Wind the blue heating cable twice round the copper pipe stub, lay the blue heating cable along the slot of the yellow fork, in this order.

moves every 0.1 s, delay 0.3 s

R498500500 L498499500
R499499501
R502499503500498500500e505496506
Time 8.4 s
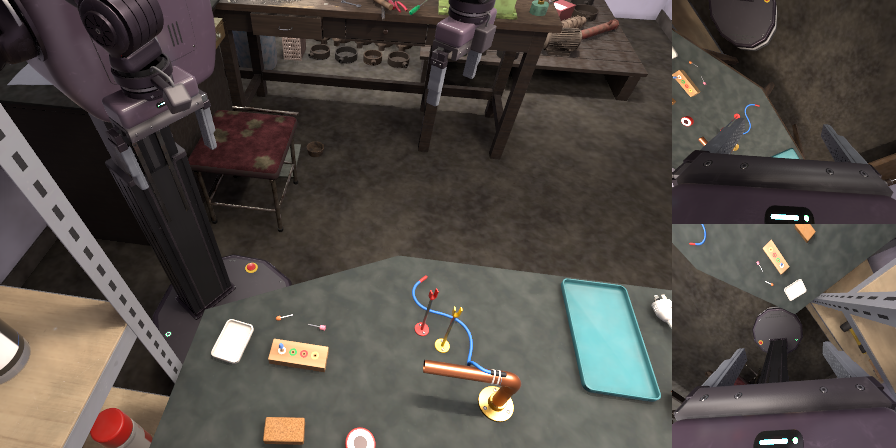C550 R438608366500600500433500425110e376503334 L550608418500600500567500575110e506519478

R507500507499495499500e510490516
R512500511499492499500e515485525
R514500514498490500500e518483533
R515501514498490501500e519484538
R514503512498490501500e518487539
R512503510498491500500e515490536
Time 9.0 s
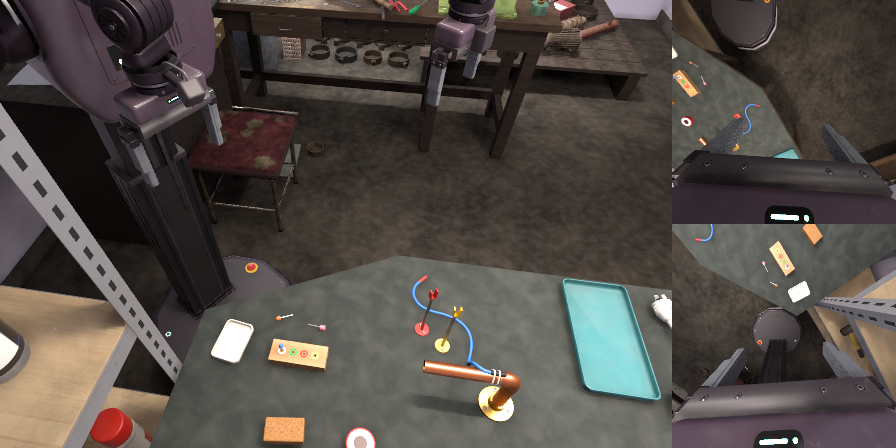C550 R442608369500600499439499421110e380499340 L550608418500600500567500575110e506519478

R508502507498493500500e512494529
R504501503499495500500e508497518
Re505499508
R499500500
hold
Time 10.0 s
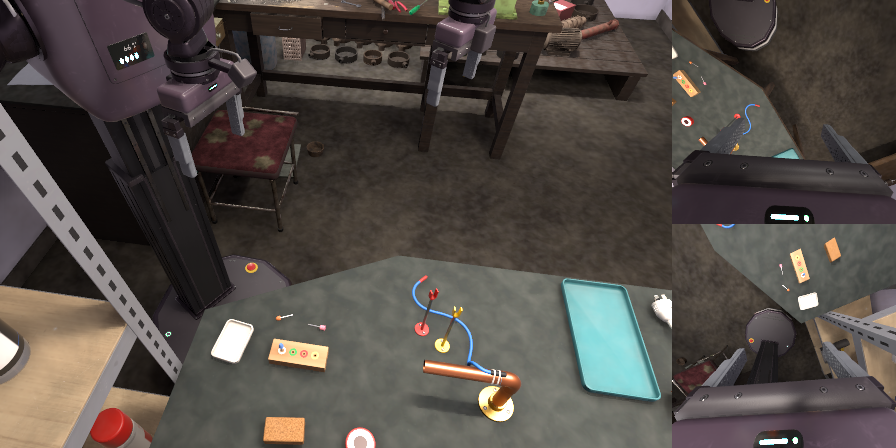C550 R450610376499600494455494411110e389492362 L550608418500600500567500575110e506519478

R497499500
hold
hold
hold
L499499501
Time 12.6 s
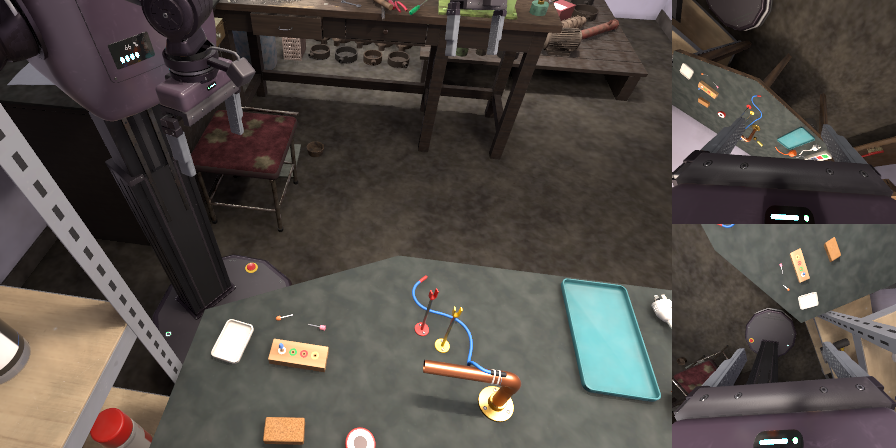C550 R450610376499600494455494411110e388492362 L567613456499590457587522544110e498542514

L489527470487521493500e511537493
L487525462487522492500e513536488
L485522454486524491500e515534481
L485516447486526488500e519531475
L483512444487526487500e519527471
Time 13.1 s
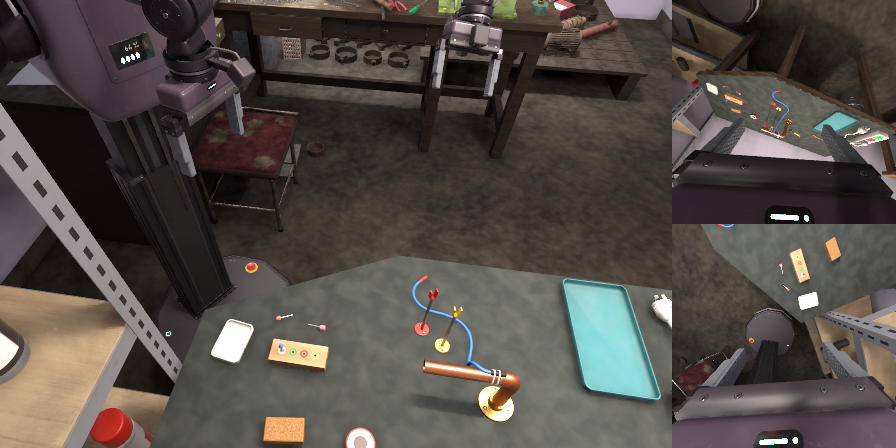C550 R450610376499600494455494411110e388492362 L563629445487577438598520504110e501562515

L481508442487527486500e520520467
L481503441488528485500e521513461
L481500442489528484500e520507458
L480499443490528483500e518501456
L481499446491527483500e517497453
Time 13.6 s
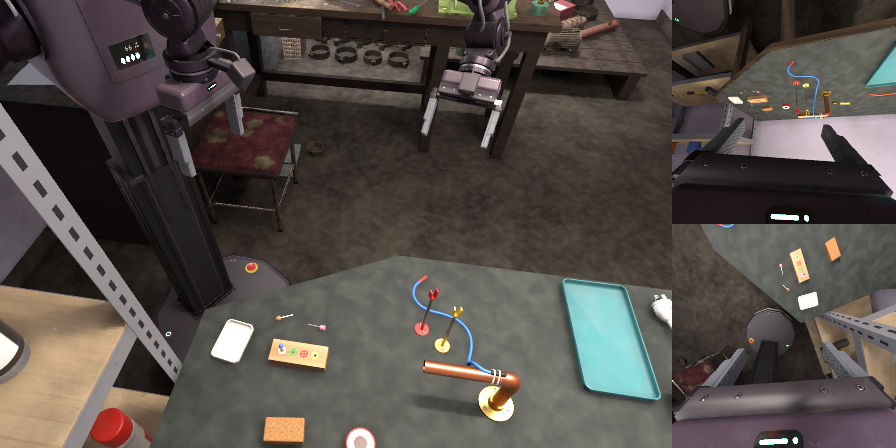C550 R450610376499600494455494411110e388492362 L556637417471566431590495457110e511577502

L483499450494526483500e515492449
L487501456497524483500e511487449
L492501463499522483500e507482451
L497500470500520483500e505479453
L502497475502517482500e502477458
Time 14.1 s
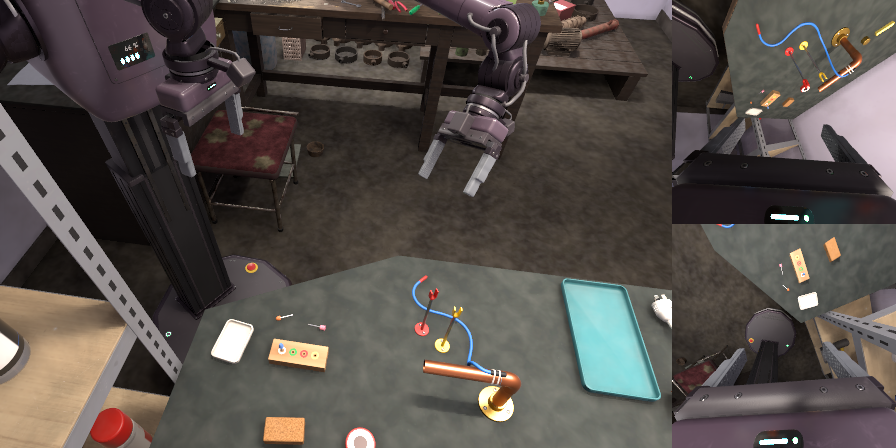C550 R450610376499600494455494411110e388492362 L546638384455567441544460420110e521577477

L506495479503516482500e498478458
L509493484504515482500e495478461
L511492488506513483500e494475464
L512491492507512484500
L511491495507510485500
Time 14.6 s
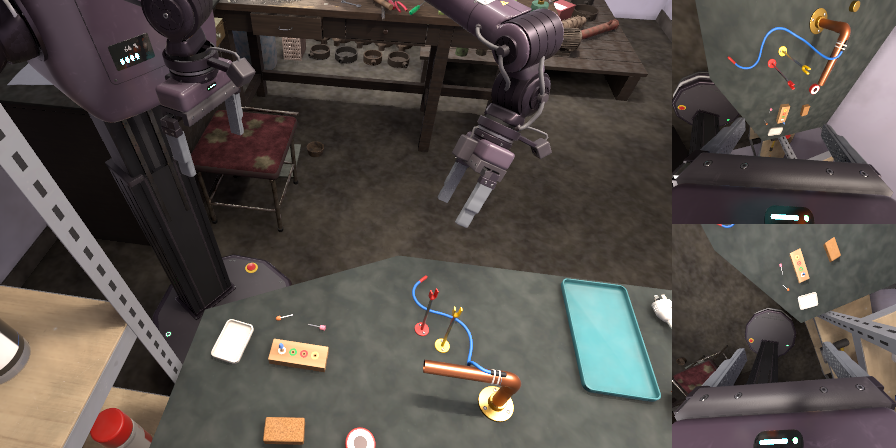C550 R450610376499600494455494411110e388492362 L548637369462583459498455411110e523565453

L510492498508508486500
L508493501509507488500e488485473
L507494502509505490500e488487475
L506494504508504491500e489492478
L505495504507503492500e490493481
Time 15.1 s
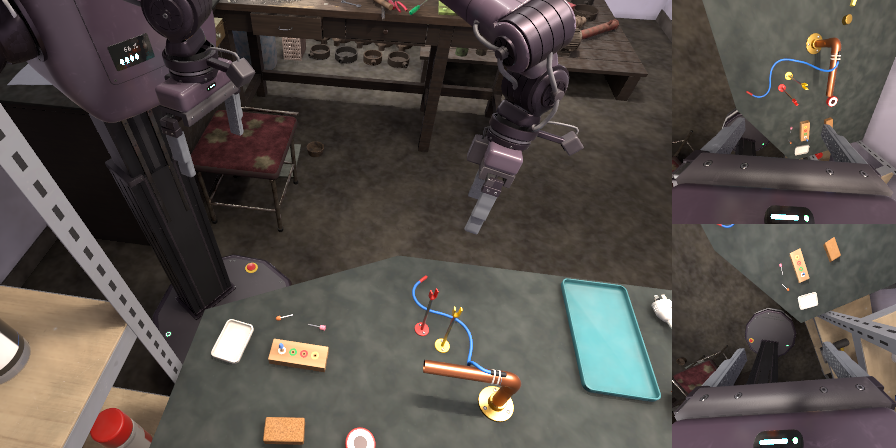C550 R450610376499600494455494411110e388492362 L555633365479595476471470409110e519554438

L505496504506502493500
L503496504506502494500
L502496504505501495500
L501496503503501496500
L500497502
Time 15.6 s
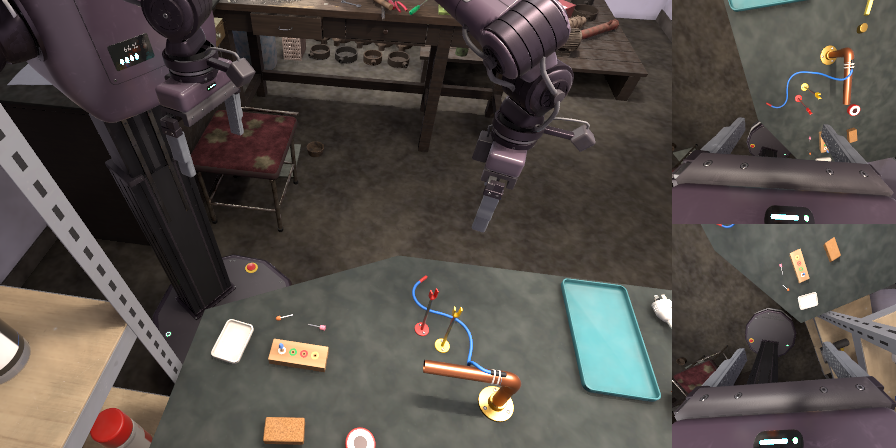C550 R450610376499600494455494411110e388492362 L560630367495600493460491409110e514548430

L498499502501500499500
hold
hold
L498499501
hold
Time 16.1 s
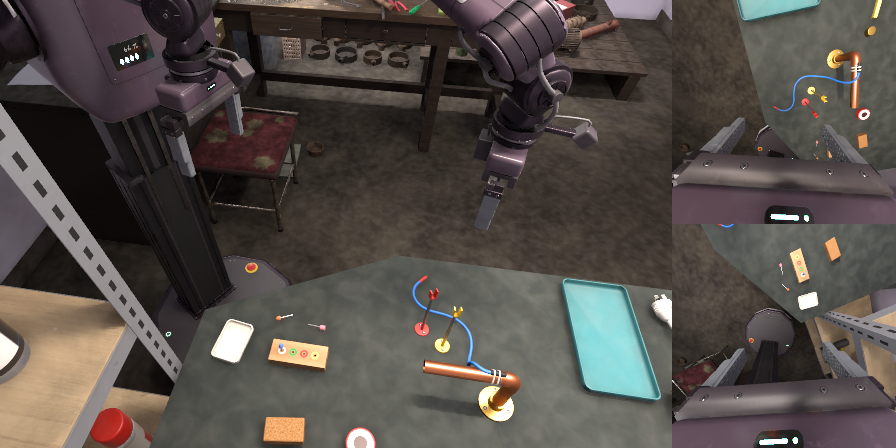C550 R450610376499600494455494411110e388492362 L561629368500600497459497409110e513547427

hold
R498502500e503504500 L498502501e498504495
R498507500e503508500 L498507501e498509495
R498511500e503513500 L497511501e498514495
R499515500e503517500 L497515501e498519496
R499519500e504520499 L498519501e498522496
R499523500e506521499 L498523501e499524496
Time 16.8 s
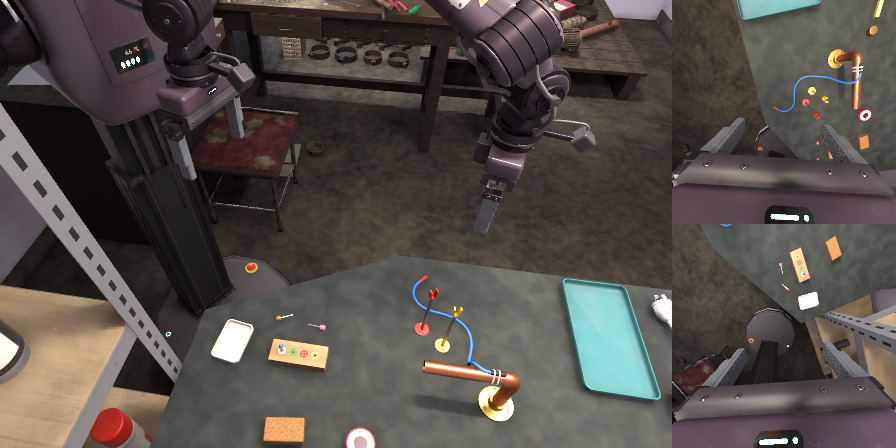C550 R450612376499600494455494411110e388493362 L561632368500600497459497409110e513548427

R498523501e506521499 L498522501e499524495
R498521501e505521499 L498520501e498523496
R498519500e503520500 L498519501e498522496
R498518500e502520500 L498517501e498522496
R498518500e502520500 L497517501e498522495
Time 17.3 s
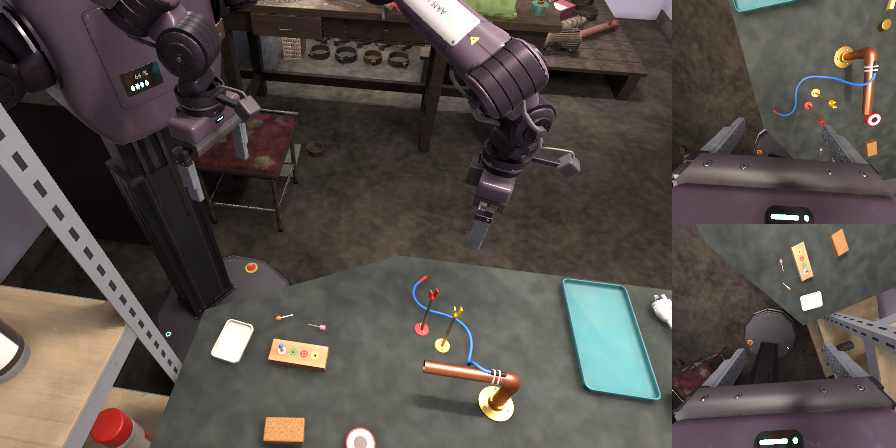C550 R450624376499600494455494411110e390504362 L561644368500600497459497409110e513559427

R499517500e502520500 L497517501e498522495
R499519500e503520500 L498519501e498522495
R499519500e503520499 L498519501e498522495
R498518501e502520499 L498518500e498522495
R498517501e502520500 L498517501e498522496
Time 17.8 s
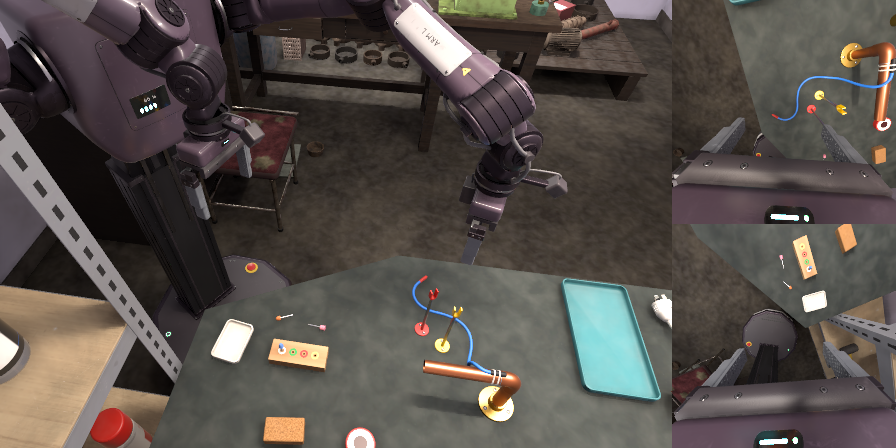C550 R450635376499600494455494411110e390514362 L561654368500600497459497409110e513569427

R498518500e502520500 L498517501e498521496
R499519500e503520500 L498519501e498522496
R499519500e503520499 L498519501e498522496
R499519500e503520499 L498519501e498522496
R499518500e502520500 L498517501e498522496
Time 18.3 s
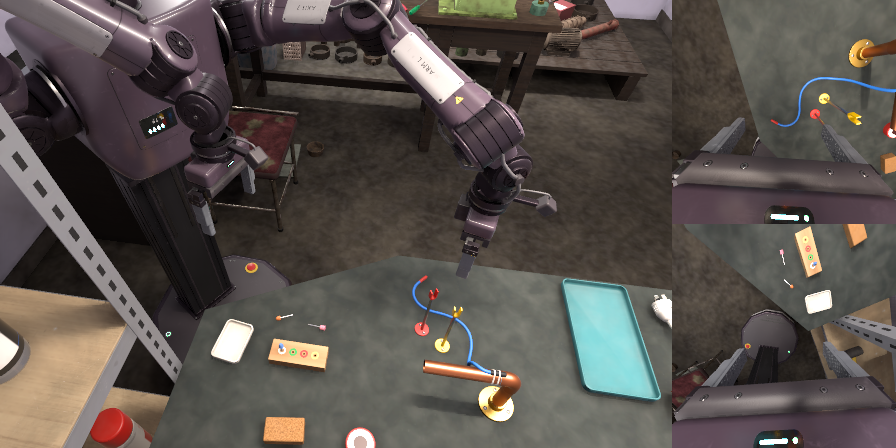C550 R450646376499600494455494411110e390525362 L561665368500600497459497409110e513580427

R498518500e502520500 L498517501e498522496
R498518501e502520499 L498518501e498522496
R499518501e502520499 L498518501e498522496
R499518500e502520500 L498518501e498522496
R499519500e503520500 L498519500e498522496
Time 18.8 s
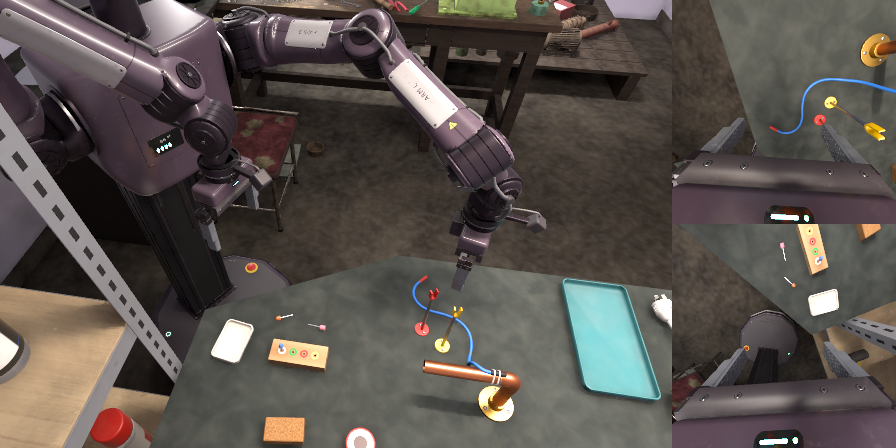C550 R450656376499600494455494411110e390536362 L561676368500600497459497409110e513591427

R498519500e503520500 L498518500e498522496
R498519500e503520499 L498518501e498522496
R499517500e501520499 L498516501e498521496
R499513500e497519500 L498513501e498519496
R499507500e497514500 L498508501e498514496
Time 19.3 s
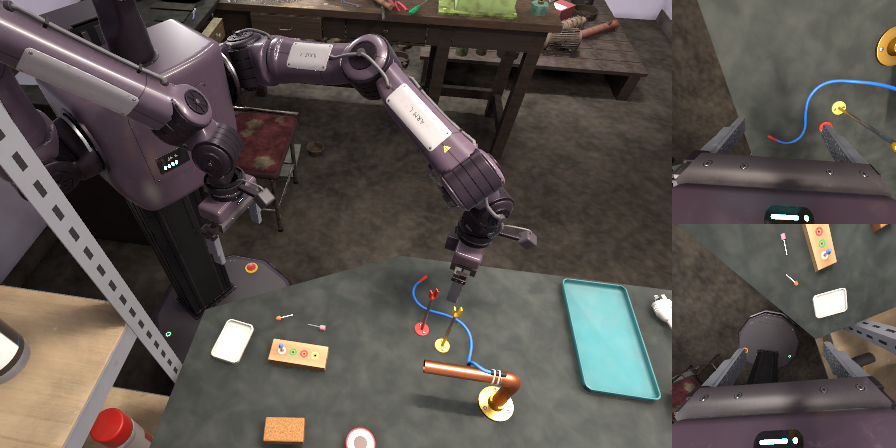C550 R450667376499600494455494411110e390547362 L561686368500600497459497409110e513602427

R498503501
hold
hold
hold
hold
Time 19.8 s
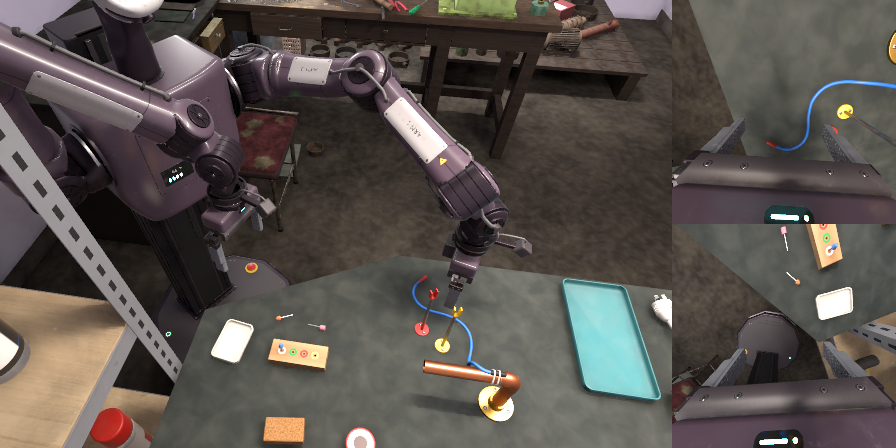C550 R449672376499600494455494411110e388554362 L561691368500600497459497409110e512609427

R499500500 L496505494500498500460
L495510487500497500460
L494514484500496500460
L494517484500496500500
L495519487
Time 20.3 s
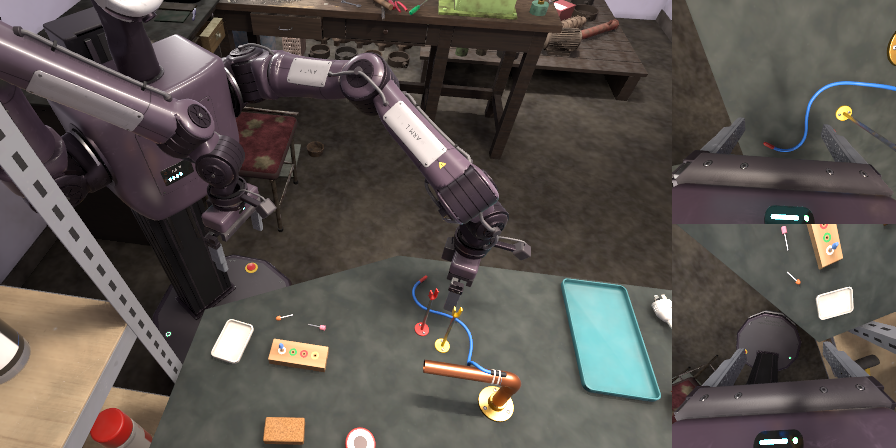C550 R450672376499600494455494411110e388554362 L560693366499600497461497408110e512610426

L496519491500500500460
L497517496500500500460
L497514499500500500473
L498508501
hold
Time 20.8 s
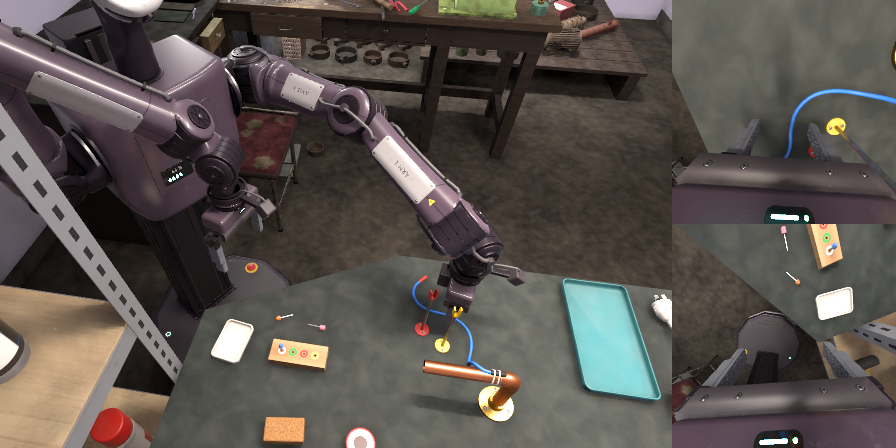C550 R449672376499600494455494411110e388554362 L559703358499600498464497407061e506620415

L498503501500500500460
L498503501500500500460
L496503498499501500471
hold
L497503500
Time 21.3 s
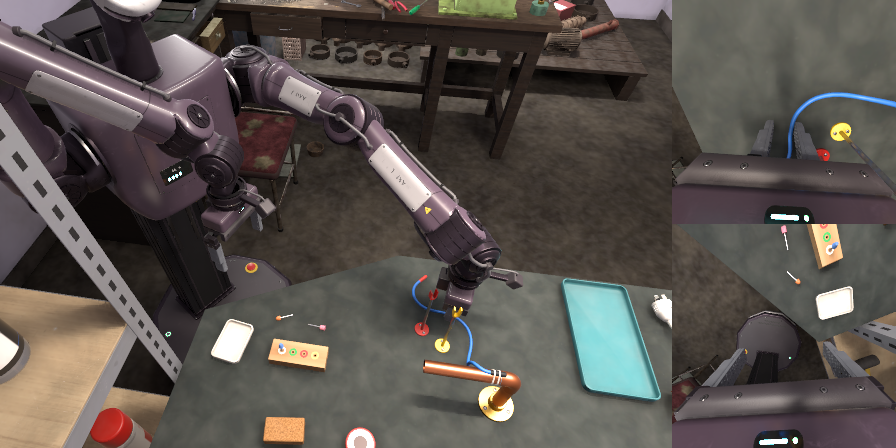C550 R449672376499600494456494411110e388554362 L559706359499600499465498406021e505623413

hold
hold
hold
L499493499498502501500
L502482499496505502500
L506471500493506503500
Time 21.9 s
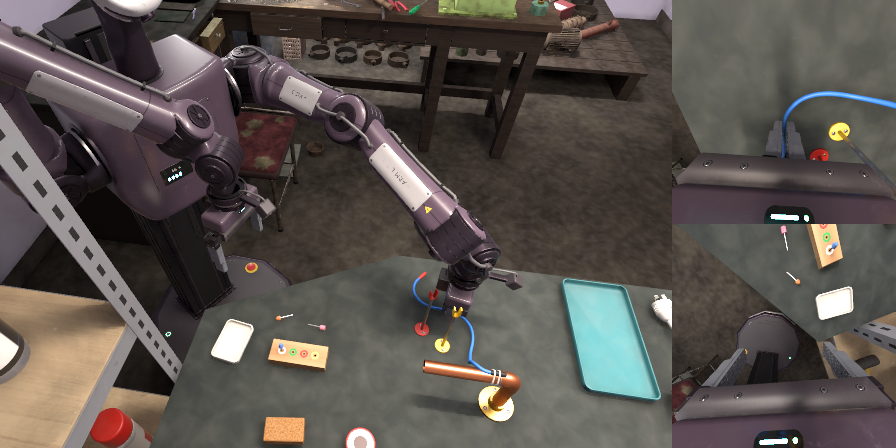C550 R449672376499600494455494411110e388554362 L559706358500600498465498406005e505622413

L507466500491505504500
L507463499489504506500
L508462496487504507500
L508461492485503508500
L505461489485502508500
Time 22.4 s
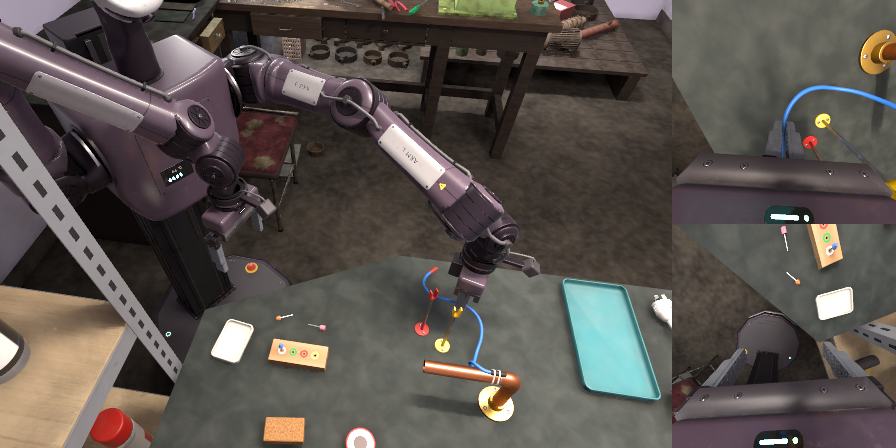C550 R450672376499600494455494411110e388554362 L562695357495599489458487410005e508617417

L501460485485501508500
L497460481485501509500
L492463478487501508500e500500500
L488469477491500506500e499497500
L488477481494500505500e499499499
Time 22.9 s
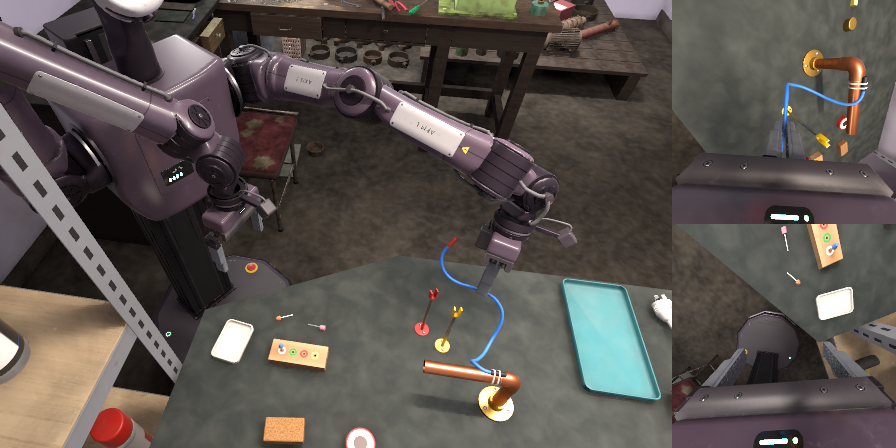C550 R450672376499600494455494411110e388554362 L566671350477589461458455421005e509612420

L489485487496501504500
L494492494
L496498499
hold
hold
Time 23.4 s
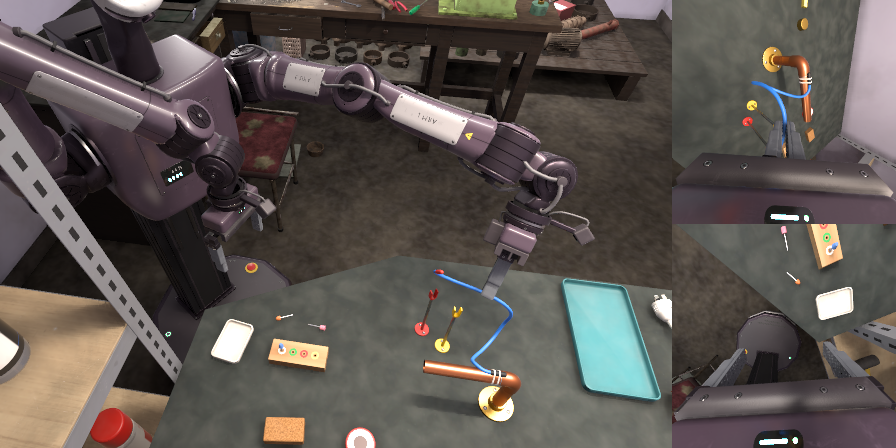C550 R449672376499600494455494411110e388554362 L562659341468581450462441428005e509611420

hold
hold
hold
L495499502
hold
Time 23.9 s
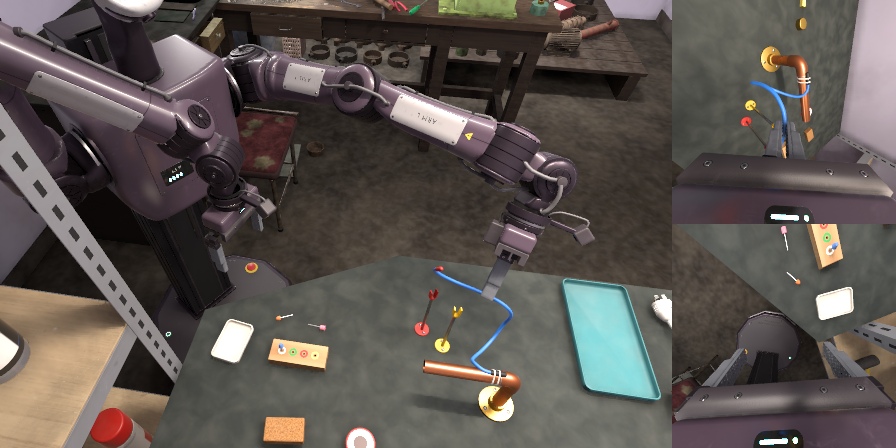C550 R450672376499600494455494411110e388554362 L562658340468580450463441429005e509611420

hold
hold
L497499501
L496499500500500500508
L490496494502497502500
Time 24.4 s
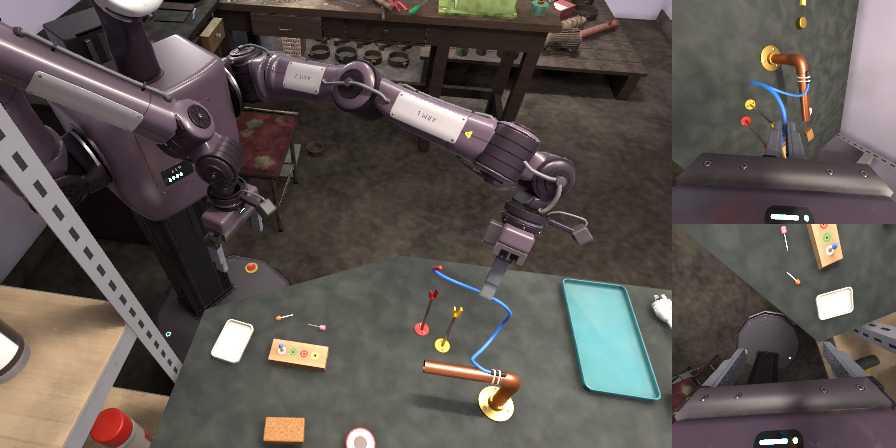C550 R449672376499600494455494411110e388554362 L561658340468580450463441429005e509610420

L481493487504495505500
L471493480507492507500e490498488
L464495477510490507500
L461501482512490505508
L461509489514490502500
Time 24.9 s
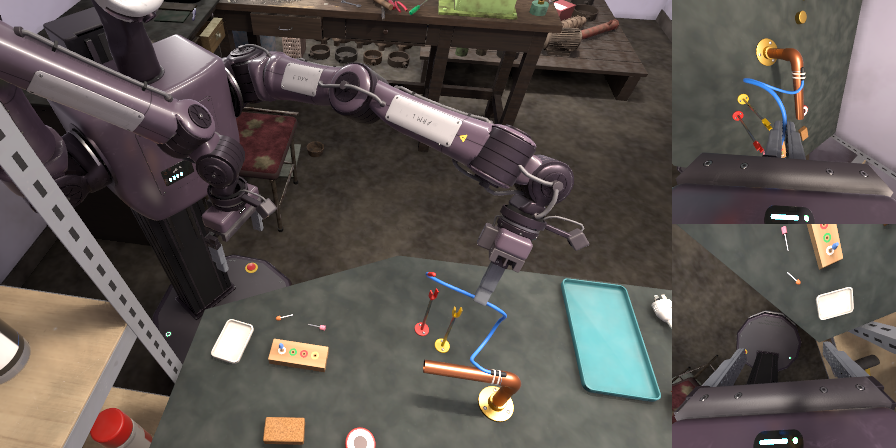C550 R450672376499600494455494411110e388554362 L558657337467581451468441426005e507610418

L463517496514490500500
L463525500514489500500
L464531500513488500500
L465536498511486500500
L469536493508484501500
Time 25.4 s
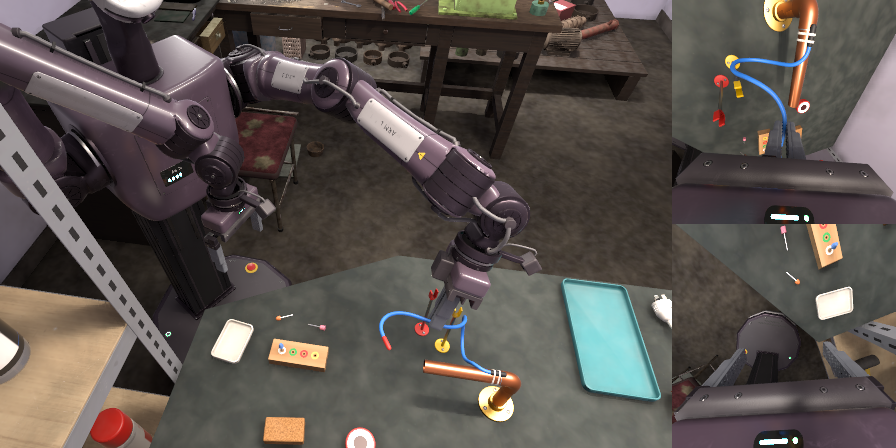C550 R449672375499600494455494411110e388554362 L536662328470589466490462408005e500605412

L475533488505483501500
L480529480501483501500
L484523472497483500500
L492509463493485499500
L501495456488488499500
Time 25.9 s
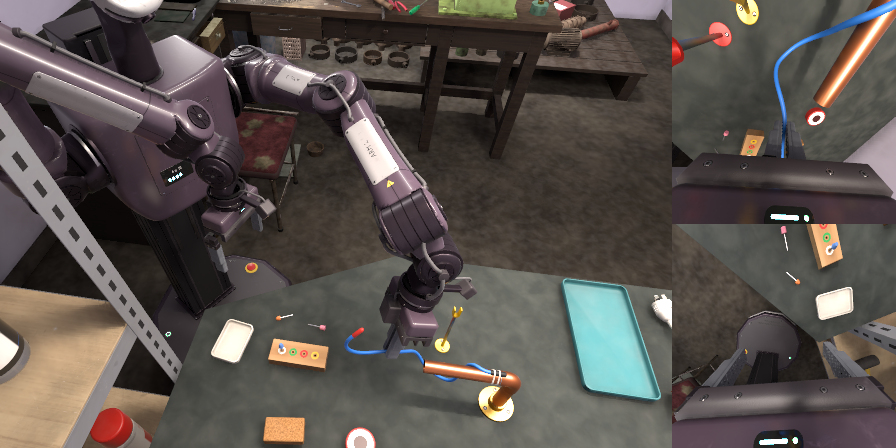C550 R449672376499600494455494411110e388554362 L520681323477593473519477405005e500610410

L512485455485492498500
L523479459483496496500e478511482
L529475467482499494500e493506495
L531474476482502493500e505504504
L531471482483503491500e509501507
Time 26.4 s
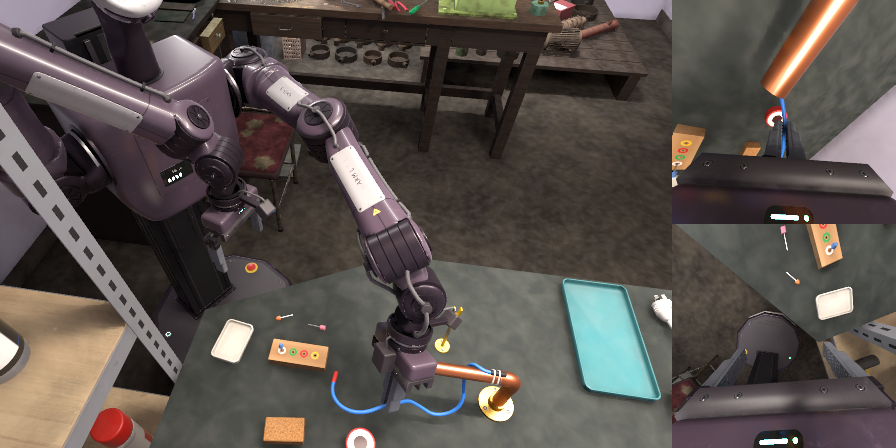C550 R449672375499600494455494411110e388554362 L521681300486587452539460417005e493618402

L529468486484503490500e509499508
L524462491486505488500
L521458497489507487500
L517456505492509486500
L514456512496511486500
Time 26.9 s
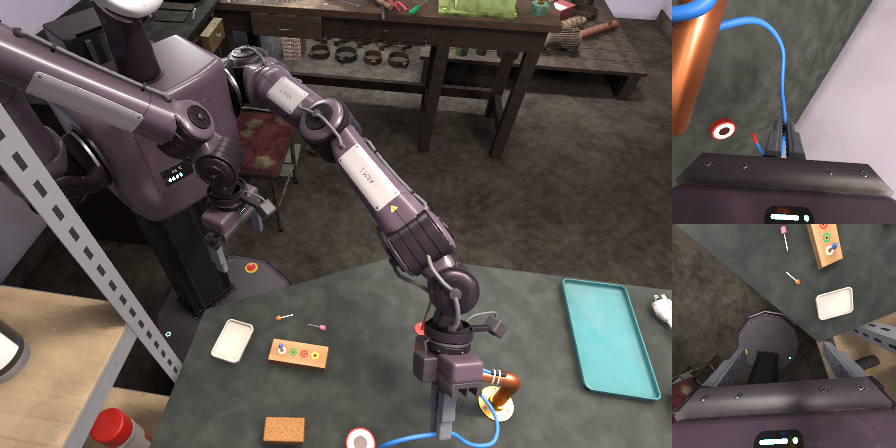C550 R449672375499600494455494411110e388554362 L538667287496569428528432432005e494619403

L511460519500512488500
L507466523502514489500
L505473526504514490500
L504479528505514490500
L504484529506514490500
